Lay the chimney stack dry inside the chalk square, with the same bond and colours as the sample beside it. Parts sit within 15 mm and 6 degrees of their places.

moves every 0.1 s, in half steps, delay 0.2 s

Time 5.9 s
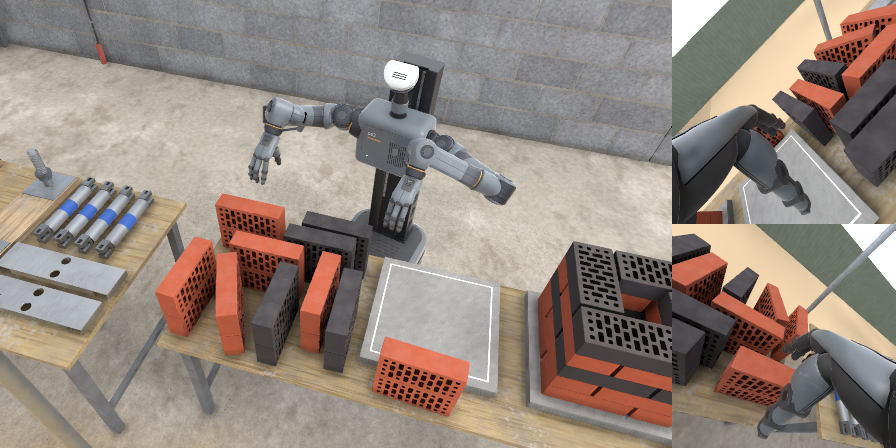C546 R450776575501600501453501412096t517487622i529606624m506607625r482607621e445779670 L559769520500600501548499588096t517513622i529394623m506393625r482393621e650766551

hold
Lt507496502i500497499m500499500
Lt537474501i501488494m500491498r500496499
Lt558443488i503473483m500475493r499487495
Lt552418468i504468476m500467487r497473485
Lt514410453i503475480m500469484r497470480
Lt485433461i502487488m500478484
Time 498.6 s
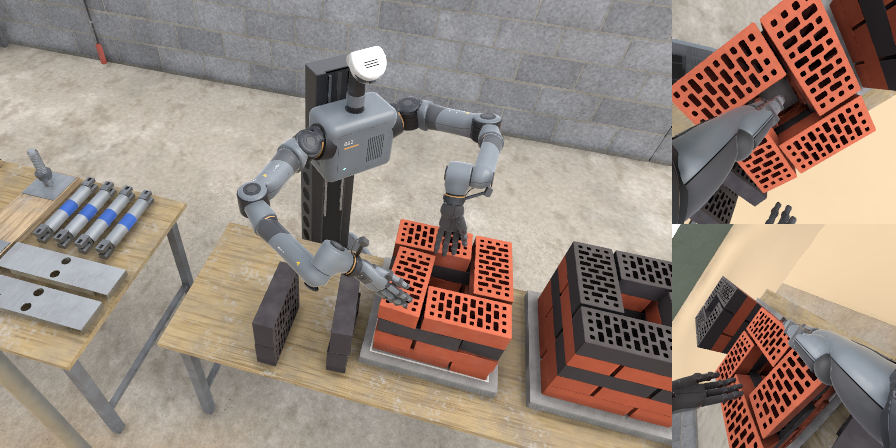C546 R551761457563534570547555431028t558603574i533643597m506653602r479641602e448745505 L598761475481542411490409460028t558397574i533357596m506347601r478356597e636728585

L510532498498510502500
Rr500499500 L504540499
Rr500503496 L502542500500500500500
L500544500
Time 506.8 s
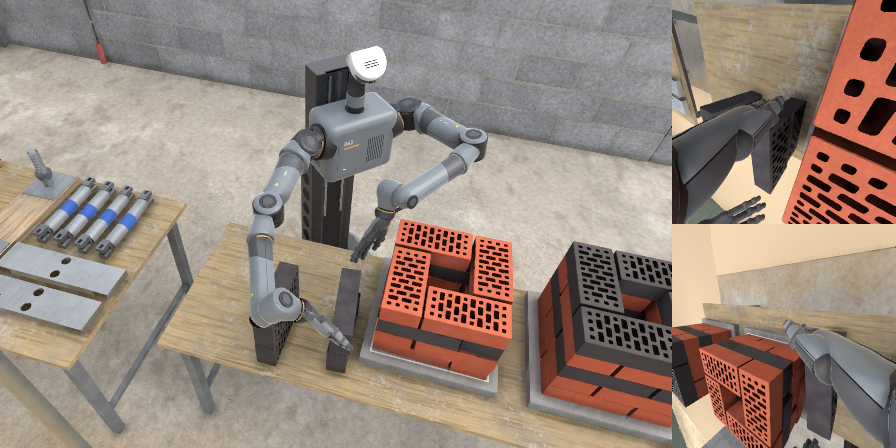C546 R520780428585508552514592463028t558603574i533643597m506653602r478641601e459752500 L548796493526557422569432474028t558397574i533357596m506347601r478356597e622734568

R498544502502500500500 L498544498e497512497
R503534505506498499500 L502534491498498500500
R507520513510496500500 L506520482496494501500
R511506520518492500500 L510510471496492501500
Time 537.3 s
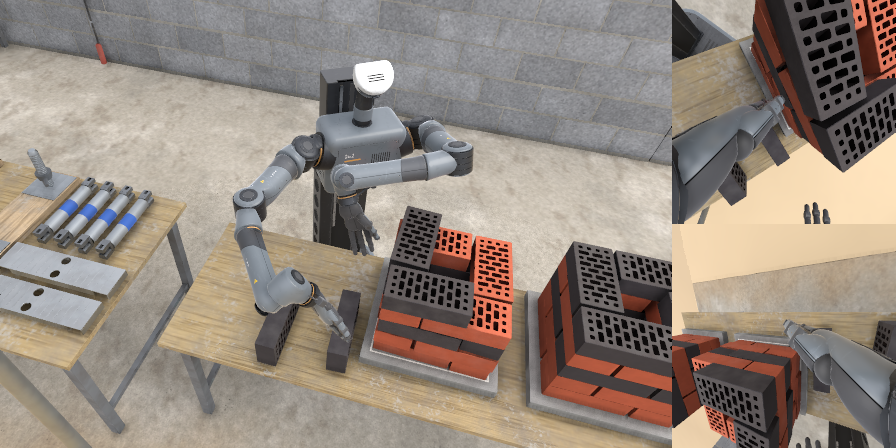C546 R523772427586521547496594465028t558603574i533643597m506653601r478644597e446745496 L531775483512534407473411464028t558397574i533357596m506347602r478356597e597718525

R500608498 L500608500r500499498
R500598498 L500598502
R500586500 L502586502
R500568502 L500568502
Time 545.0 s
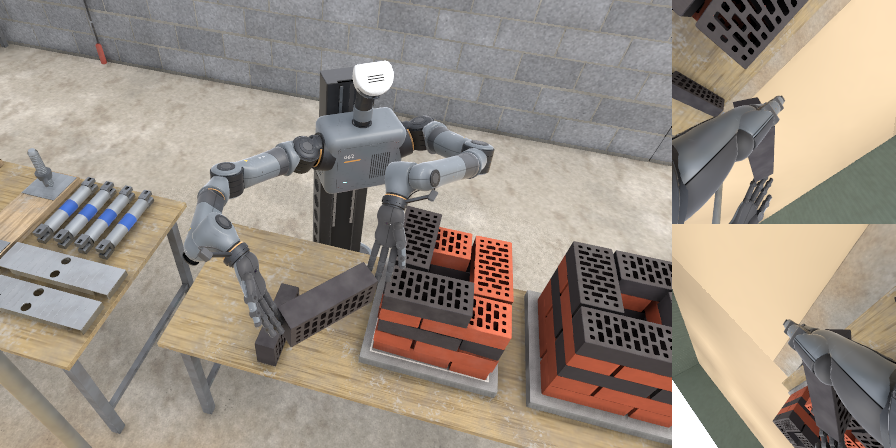C546 R479717396589487457497594466028t558603574i533643597m506653601r477652586e428730511 L537718427466495406501400505027t558397574i533359599m506348602r478352592e613717530

Lr504532526
Rr504468529 Lr504531526
hold
hold
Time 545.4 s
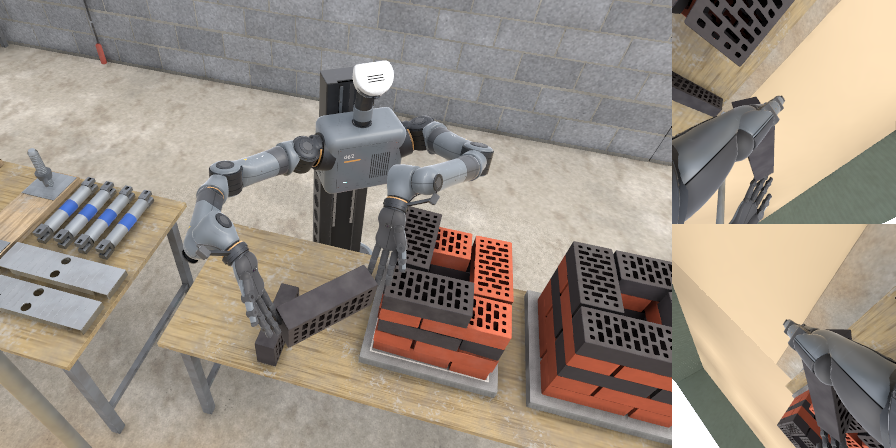C546 R479717396589487456497594467028t558603574i533643597m506653601r477651587e428730511 L537718427465494406501400506028t558397574i533359599m506347601r478351590e613717530

R533476517513500475500 Lr504531527 B500500504
B499500512
B498500525
R539474518 L485474497 B496500537
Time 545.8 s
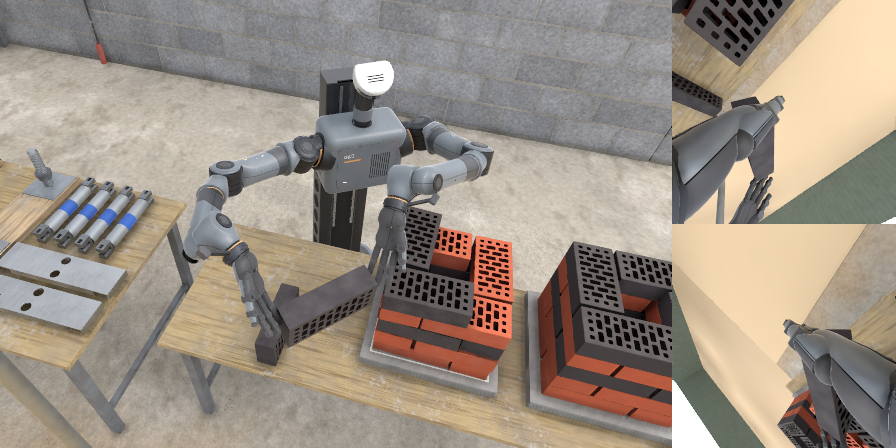C546 R480717396589487456498594467028t558603574i533643597m506653601r477651588e429730510 L538718427466494406501400506028t558397574i533359599m506347601r477350590e614717531

R543472519 L489474498 B495500547
B495500555
L484474500 B495500562
R532474524 L479474497484492522500 B494500568
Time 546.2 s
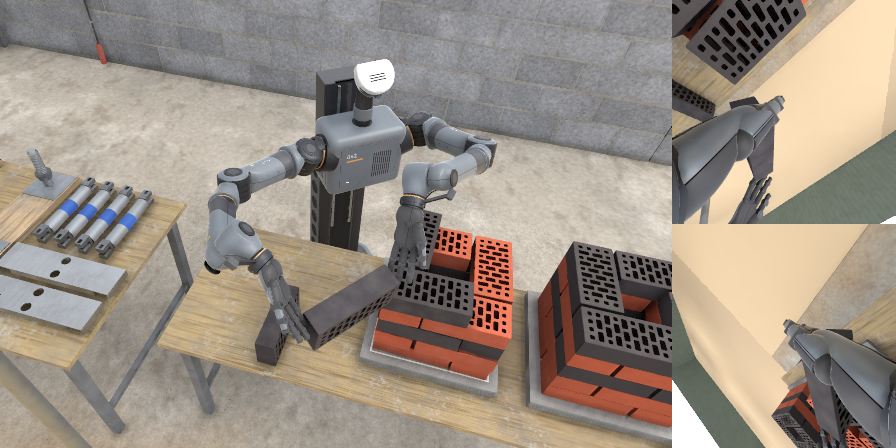C546 R505717394594487467501594467028t558603574i533643597m506653601r477651588e442729499 L558718431478494403500400507028t558397574i533359599m506347601r477350590e622717546

L481474496 B494499572
R531474528 L481474496 B494499574
B494499575
R527474531 B494499574
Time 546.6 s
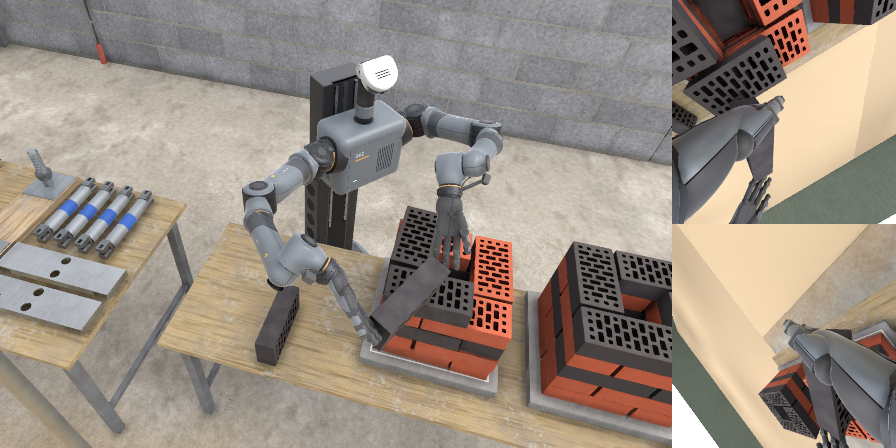C546 R554717397599487491509595469028t558603574i533643597m506653601r477651588e464729486 L597718447502494400498400506028t558397574i533359599m506347601r477350590e629717571

B494499571
B495499566
B496499559
R513474532 B496499551
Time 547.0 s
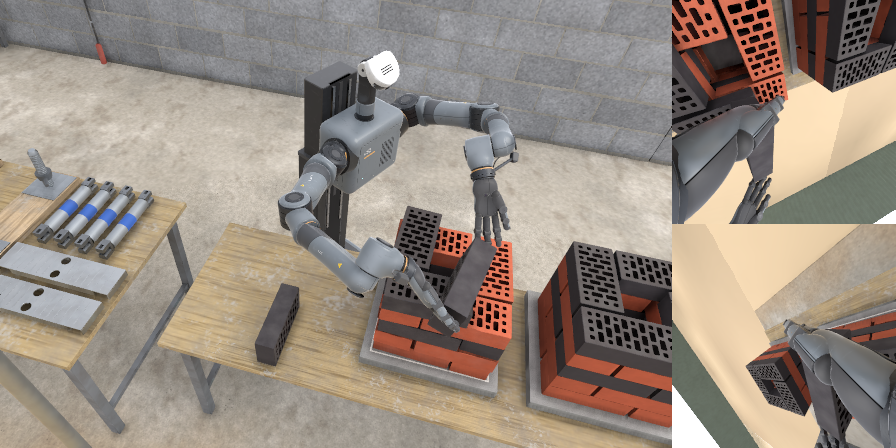C546 R592717410599488511515595471028t558603574i533643597m506653601r477651588e489729477 L624718466522494403496400506028t558397574i533359599m506347601r477350590e631717597

B497499543
Rr504468528 B498499532
L480474482 B499499520
R507476531 L479474480 B500499509
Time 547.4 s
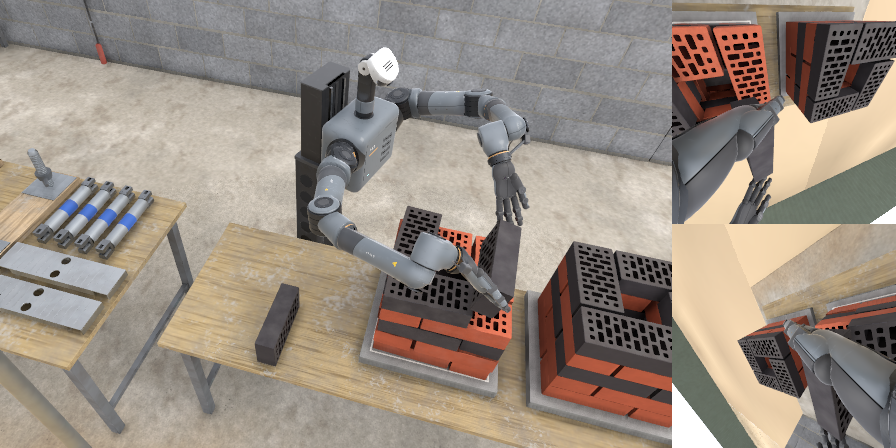C546 R618717423596487525520594474028t558603574i533643597m506653601r477650588e505730475 L642718484536494407496400505028t558397574i533359599m506347601r477350590e630717613

R505476530 L479474478
hold
hold
hold
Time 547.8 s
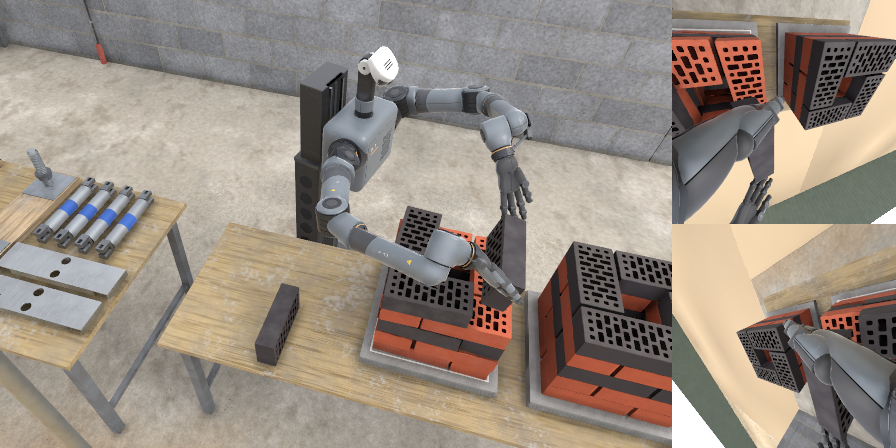C546 R621717425595487527521594474028t558603574i533643597m506653601r477650589e506730475 L644718487538494408496400504028t558397574i533359599m506347601r477350589e630717614

hold
hold
hold
R512478534
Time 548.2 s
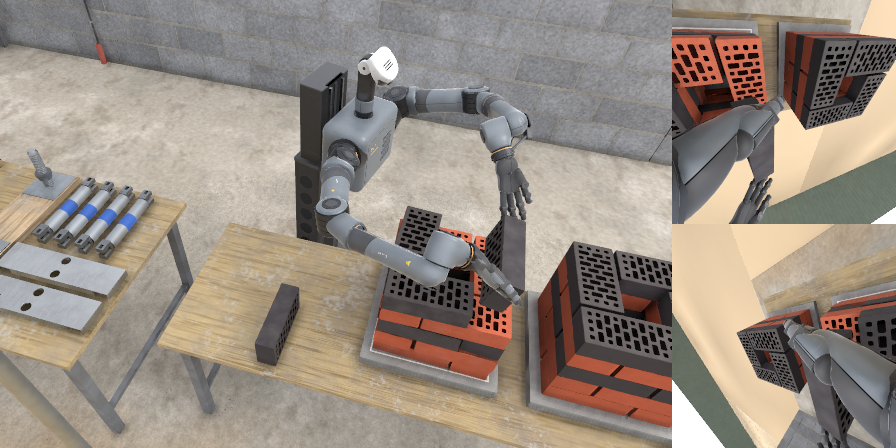C546 R622717425595487527521594474028t558603574i533643597m506653601r477650589e506730475 L644718487538494408496400505028t558397574i533359599m506347601r477350589e630717614

hold
B500500500
R512478536 L484476485i500498498
R512490534 L481492480473494508500i500498497
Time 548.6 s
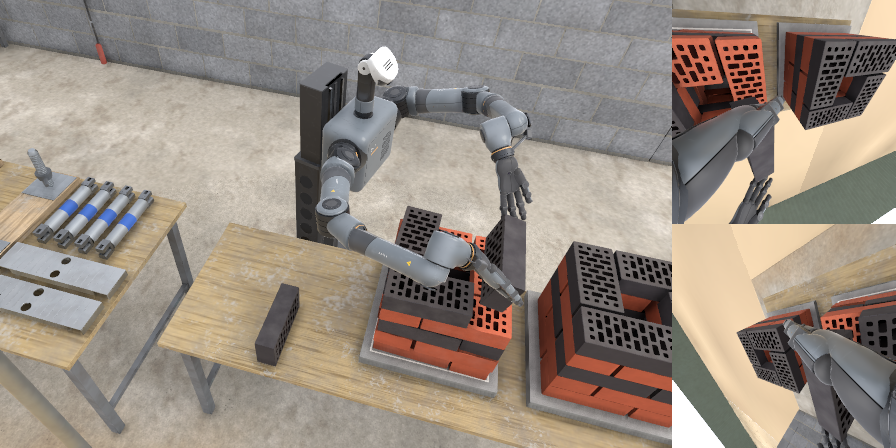C546 R622717425595486527521594474028t558603574i533643597m506653601r477650589e507730475 L644718487538494408497400505028t558397574i533359598m506347601r477350589e630717614

R511506532525500492500 L480510474
R511528532 L479532470i500498498
R511546532527500492500 L481546469i500501500
R514550534 L482548473471494509500i500501501
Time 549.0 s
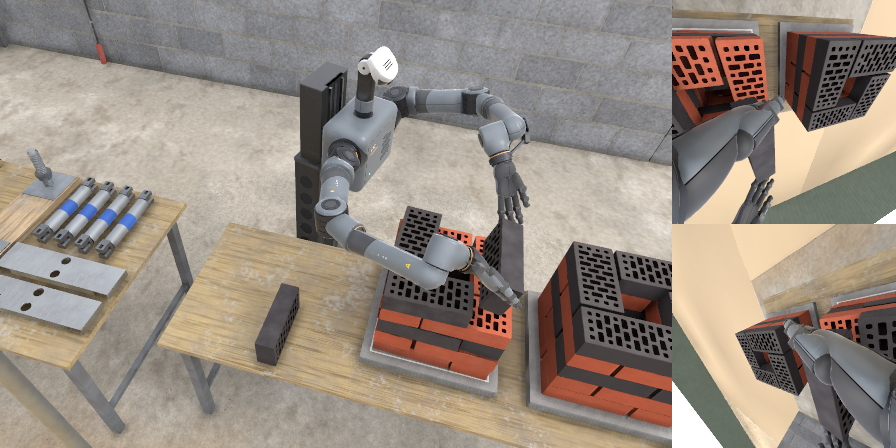C546 R621723425595487527520594472028t558603574i533643597m506653601r477650589e505731475 L643725486537495407496400504029t558397574i533357596m506347601r477349588e630720614

R514542536 L483538477
R513528538 L484520483r504533531
R508514537 L485504487
R505502534 L485492487473492508500
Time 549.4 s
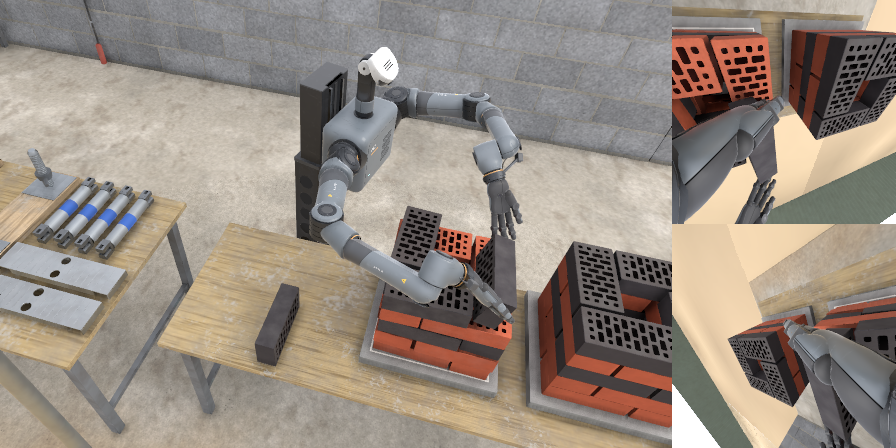C546 R621738424595487527520594472028t558603574i533643597m506653601r477650589e501735475 L642740485536495407496400504028t558397574i533357597m506347601r477348585e632725614

R505498532 L487488489
R507494531525500492500 L487488489475492508500
R509494533 L488492490
R515494531 L494492491
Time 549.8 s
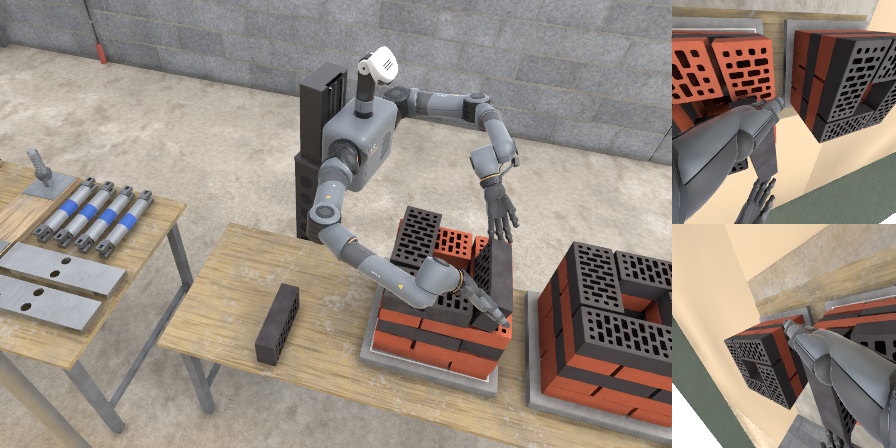C546 R620741424596487526521594473028t558603574i533643597m506653601r478647593e500737475 L641743486536495407497400504028t558397574i533358597m506347601r477350589e633726615

R523494530525498494500r503471524 L501492485477492505500r504532528
R533494527 L512488481
R543492525r503471523 L521486475r504532526
R557492524r503471523 L533486472r504532525
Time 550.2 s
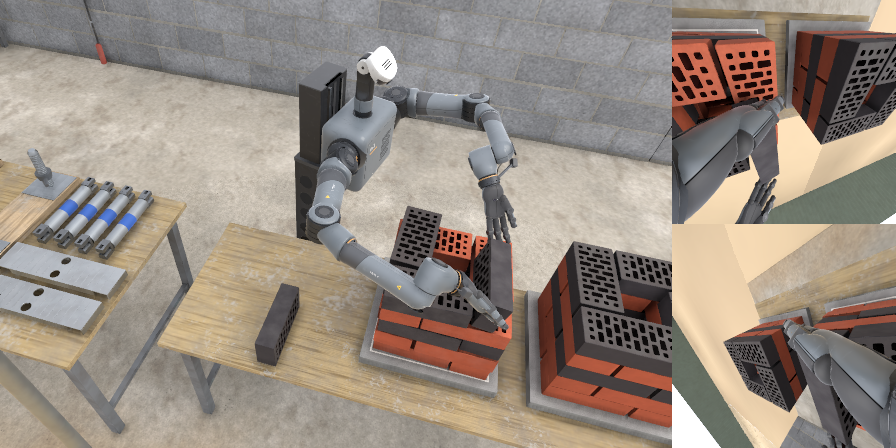C546 R621741423596487526520594472028t558603574i533643597m506653601r478645596e501737475 L641744486536495407497400504028t558397574i533358597m506347601r478353593e633727616

R564494522 L540486468
R571498523527496492500r503473521 L545488463474492504500
R573500525 L549488460
R571506525r503475519 L546492457r504530523
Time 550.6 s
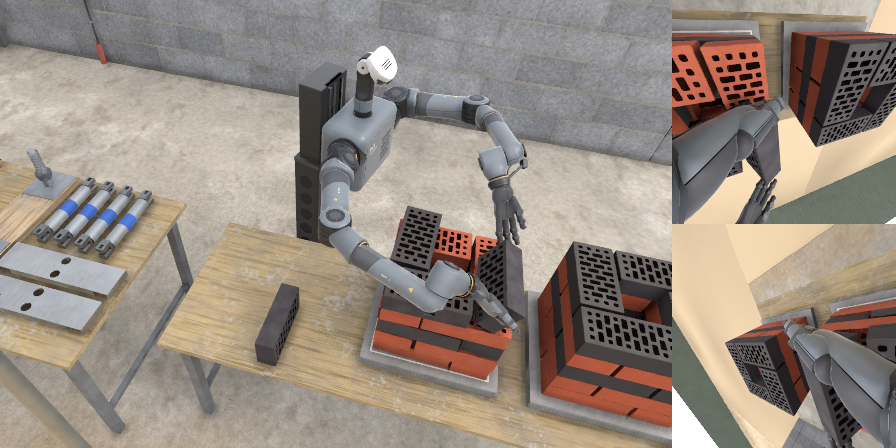C546 R629742421596488526520594472028t558603574i533643597m506653601r478643599e512740474 L650744484536496407498400504028t558397574i533358597m506347601r478354595e633729614

R571510525 L545494455472490504500r504529523
R568514528529496491500r503475519 L540498458
R562516529r503475519 L532500460r504529524
R550512532 L520500463
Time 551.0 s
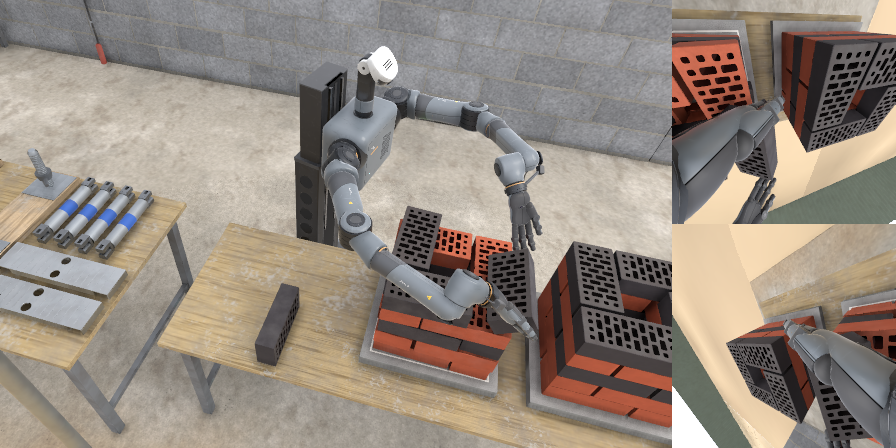C546 R642748418595487527521594472028t558603574i533643597m506653601r478644598e526743475 L663748480536496407498400503028t558397574i533358597m506347601r478352592e631733610

R538506534 L507494466
R527498537 L495486470
hold
hold
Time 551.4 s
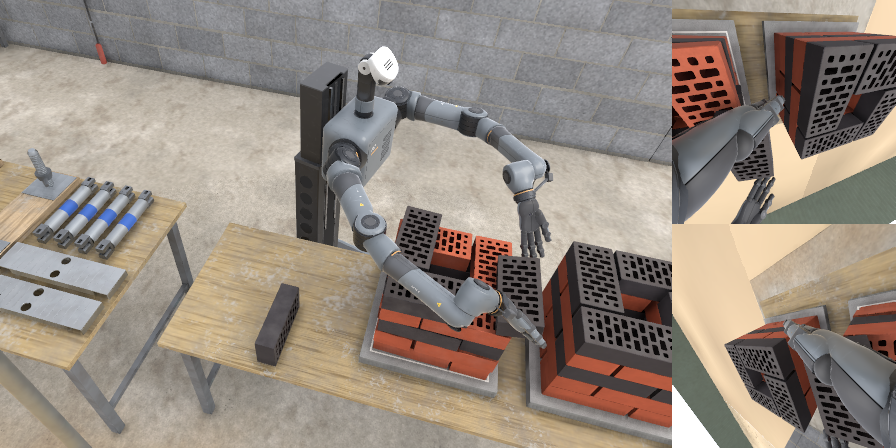C546 R646751417595487527521594472028t558603574i533643597m506653601r478644597e533745477 L668751479536496407497400503028t558397574i533358597m506347601r478352592e630736608

Lr504531526
hold
hold
R509488541r503475519 L476480475
R502490545r503475519 L467480479
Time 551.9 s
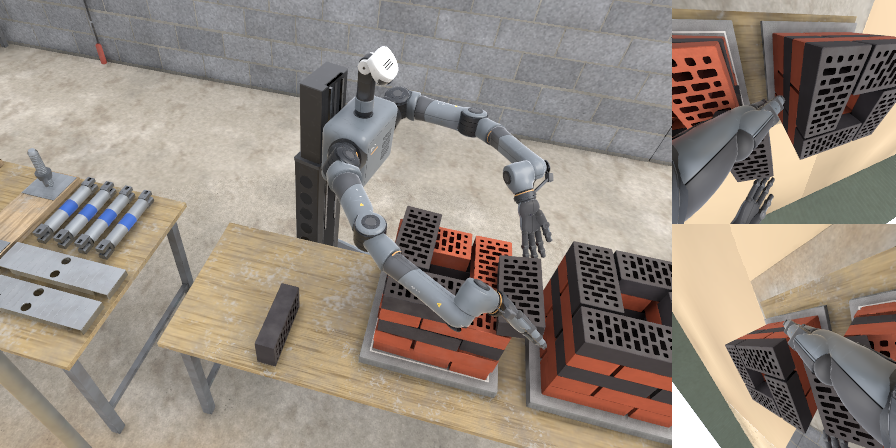C546 R646751417595487527521593471028t558603574i533643597m506653601r478644597e533745477 L668751479536495407496400504028t558397574i533358597m506347601r478352592e630736608

R490492547r503475519 L455482483r504531525
R480492549 L446484486r504532525
R471496552530496495500r503477517 L435488486474494510500
R465502553 L429490485
